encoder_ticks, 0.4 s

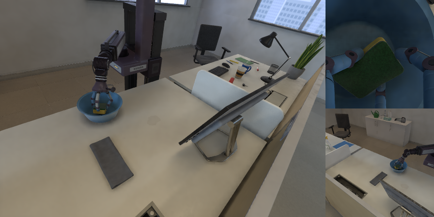R joints -49 10 14 0 -61 60, 434 440 61, 32 37 -87, 94 -24 24, 57, tips 0 -36 147, 30 17 146, -33 21 147. Torso joints 546. Camera 688 1125 653, -59 -51 -63, -73 67 14
1492,10,14,2049,1354,2728,57,0,-36,147,30,17,146,-33,21,147,546

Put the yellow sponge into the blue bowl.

1492,9,13,2048,1366,2729,42,0,-33,147,29,16,146,-30,17,146,520
